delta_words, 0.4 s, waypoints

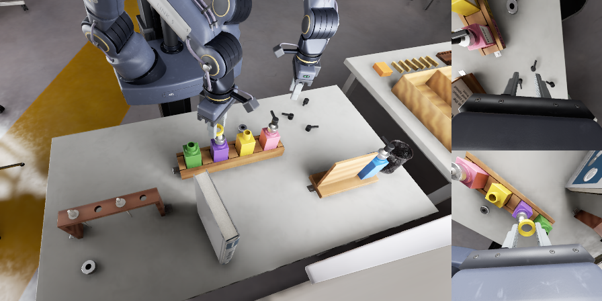R 3 511 417, -1 100 0, -51 0 -86, 35. L 253 537 603, 0 100 0, 9 0 100, 33. Base. Camera 693, 4 83 56, 100 -5 0

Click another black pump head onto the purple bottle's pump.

R right 109 down 8 away 28 tipaway 0 close 8 L right 35 down 101 away 27 cw 9 B500500500
